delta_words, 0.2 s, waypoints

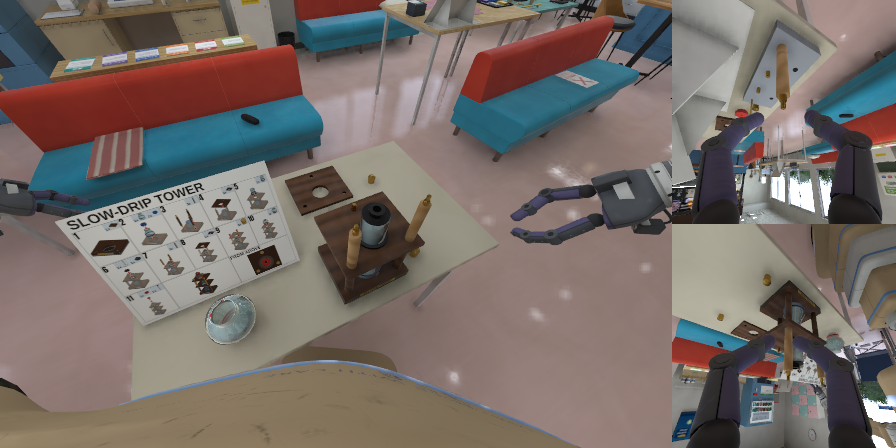R 327 333 242, -53 82 22, -39 0 -92, 19, tips 0 -18 146, 0 18 147. L -591 431 359, 30 82 49, -85 0 53, 48, tips 0 33 146, 0 -32 146. Base. Head 4 54. Camera 634, 0 81 59, 100 0 0

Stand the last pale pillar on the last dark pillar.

R right 0 tipaway 0 close 1i500499500 L right 2 open 1i500500500 B500500500 E500500
